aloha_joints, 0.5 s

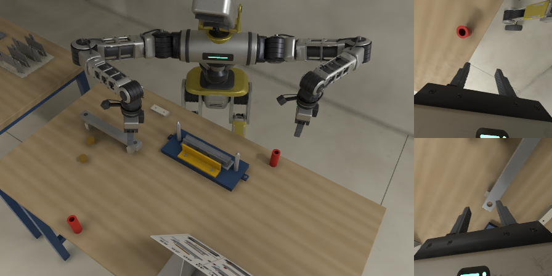R joints 113 63 -105 115 -87 96 127, 401 -302 122, 5 -16 -99, -97 -23 -1, 57. L joints 136 70 -122 120 109 -94 125, 350 303 157, 0 0 -100, -98 19 1, 56. Torso joints 361. Base. Camera 1222 12 1119, -64 -3 -77, -6 100 1
[2.380, 1.225, -2.131, 2.097, 1.895, -1.636, 2.190, 0.51, 1.965, 1.096, -1.827, 2.001, -1.510, 1.682, 2.217, 0.51, 0.361, 0.000, 0.000, 0.000]

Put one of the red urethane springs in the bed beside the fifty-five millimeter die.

[2.207, 0.902, -2.177, 1.953, 1.894, -1.364, 2.461, 0.51, 1.931, 0.968, -1.896, 1.639, -1.807, 1.465, 1.453, 0.51, 0.362, 0.000, 0.000, 0.000]
